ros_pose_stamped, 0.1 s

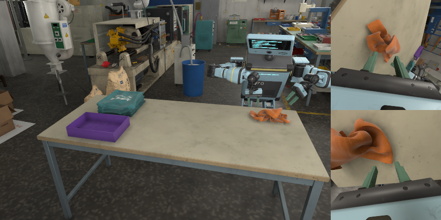R 493 -110 72, 0 11 -99, 0 -99 -11, 48. L 505 118 126, 40 -61 -68, 38 -57 73, 46. Base. Camera 2164 -303 788, -87 -25 -43, -26 97 -3
right_pose: {position: {x: 0.4930, y: -0.1098, z: 0.0720}, orientation: {x: -0.998, y: 0.001, z: -0.002, w: 0.056}}
right_gripper: {position: 0.0483}
left_pose: {position: {x: 0.5050, y: 0.1177, z: 0.1263}, orientation: {x: 0.878, y: 0.265, z: 0.111, w: 0.383}}
left_gripper: {position: 0.0458}
base: {forward: 0.0000, left: 0.0000, turn_left: 0.000}

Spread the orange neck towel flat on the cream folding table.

right_pose: {position: {x: 0.4936, y: -0.1096, z: 0.0671}, orientation: {x: -0.998, y: 0.001, z: -0.002, w: 0.056}}
left_pose: {position: {x: 0.5066, y: 0.1163, z: 0.1243}, orientation: {x: 0.868, y: 0.243, z: 0.112, w: 0.419}}
base: {forward: 0.0000, left: 0.0001, turn_left: 0.000}
